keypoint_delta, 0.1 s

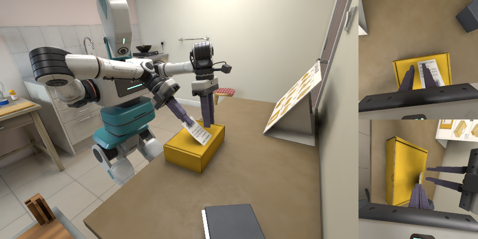R 12 315 588, 60 71 -38, 60 -71 -37, 0. L 92 322 590, 6 99 -16, -53 -10 -84, 27. Camera 451, -3 45 89, 100 7 0

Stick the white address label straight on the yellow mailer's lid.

R494514504502498498497504502 L487510483504502508504498508
